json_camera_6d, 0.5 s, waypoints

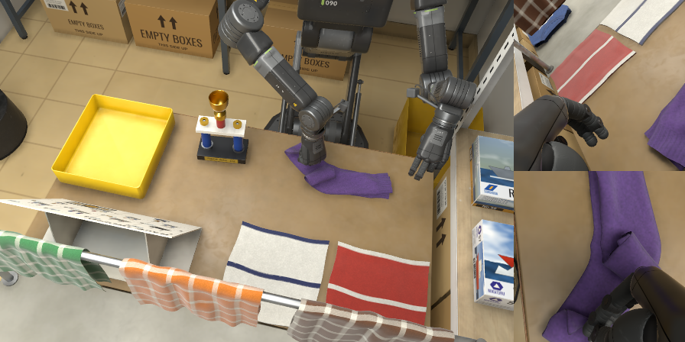R 145 -62 1394, -35 1 94, 44 88 15, 0, tips 13 44 125, 22 44 123, 5 55 126, -10 43 56, -22 42 51. L 442 -16 1257, -1 54 84, 41 -77 49, 44, tips 15 -17 125, 24 -76 125, 6 -76 125, -10 -40 66, -21 -39 59. Base. Camera 1173, 1 -54 -84
{"right": {"position": [0.145, -0.062, 1.394], "rotation": [0.825, -0.469, 0.315, 0.443, 0.883, 0.153], "gripper": 0.000, "thumb": [0.013, 0.044, 0.125], "index": [0.022, 0.044, 0.123], "middle": [0.005, 0.055, 0.126], "ring": [-0.010, 0.043, 0.056], "little": [-0.022, 0.042, 0.051]}, "left": {"position": [0.442, -0.016, 1.257], "rotation": [-0.910, -0.352, 0.217, 0.414, -0.766, 0.492], "gripper": 0.044, "thumb": [0.015, -0.017, 0.125], "index": [0.024, -0.076, 0.125], "middle": [0.006, -0.076, 0.125], "ring": [-0.010, -0.040, 0.066], "little": [-0.021, -0.039, 0.059]}, "base": [0.000, 0.000, 0.000]}

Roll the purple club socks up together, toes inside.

{"right": {"position": [0.146, -0.059, 1.396], "rotation": [0.825, -0.468, 0.316, 0.443, 0.884, 0.152], "gripper": 0.000, "thumb": [0.019, 0.077, 0.107], "index": [0.019, 0.033, 0.118], "middle": [0.005, 0.037, 0.116], "ring": [-0.010, 0.043, 0.056], "little": [-0.022, 0.042, 0.051]}, "left": {"position": [0.442, -0.016, 1.257], "rotation": [-0.911, -0.351, 0.217, 0.412, -0.766, 0.493], "gripper": 0.045, "thumb": [0.014, -0.017, 0.124], "index": [0.024, -0.076, 0.125], "middle": [0.006, -0.077, 0.125], "ring": [-0.010, -0.040, 0.066], "little": [-0.022, -0.040, 0.059]}, "base": [0.000, 0.000, 0.000]}
